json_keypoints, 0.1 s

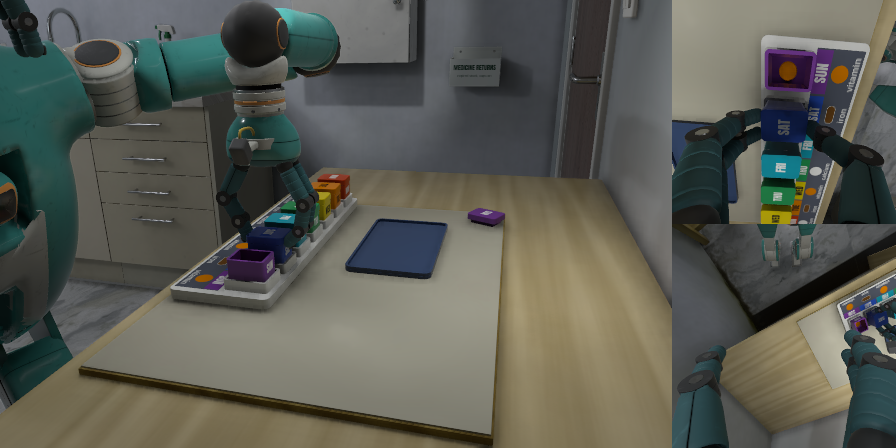R 369 -37 307, 0 0 -100, 0 100 0, 126, tips 0 -75 146, 12 74 147, -12 74 147. L 406 265 69, 1 0 -100, -89 -46 -1, 43, tips 0 30 145, 12 -30 146, -12 -30 146. Base. Camera 923 -162 310, -65 69 -33, 73 68 -3
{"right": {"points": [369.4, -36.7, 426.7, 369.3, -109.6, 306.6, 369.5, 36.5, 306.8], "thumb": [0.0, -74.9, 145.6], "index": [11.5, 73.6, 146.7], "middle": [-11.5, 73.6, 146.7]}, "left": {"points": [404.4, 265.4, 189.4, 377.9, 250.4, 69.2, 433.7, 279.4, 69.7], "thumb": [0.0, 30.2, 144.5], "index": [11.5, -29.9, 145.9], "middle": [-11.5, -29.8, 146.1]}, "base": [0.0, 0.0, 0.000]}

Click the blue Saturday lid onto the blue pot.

{"right": {"points": [370.4, -36.1, 427.3, 370.3, -109.0, 307.2, 370.6, 37.1, 307.3]}, "left": {"points": [405.4, 265.5, 187.0, 377.4, 250.3, 67.0, 434.0, 279.6, 67.0], "thumb": [0.0, 31.8, 144.5], "index": [11.5, -31.4, 145.9], "middle": [-11.5, -31.3, 146.1]}, "base": [0.1, 0.0, 0.000]}
